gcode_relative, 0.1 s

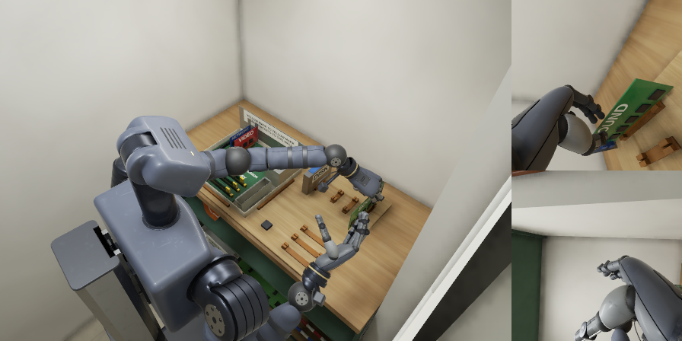R 422 -193 341, 44 58 68, 82 -57 -5, 96, tips 15 -12 123, 21 106 124, 4 106 125, -13 107 122, -28 104 102. L 712 -102 120, 49 1 -87, -10 99 -4, 19, tips 15 -30 124, 23 -63 126, 6 -64 126, -10 -40 66, -21 -39 60. Base. Camera -81 -491 1088, 43 55 -72, 78 -63 -2

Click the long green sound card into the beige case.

T2 G91 G1 X0.3 Y0.5 Z-2.9 A0.0 B0.0 C0.0 S19.2
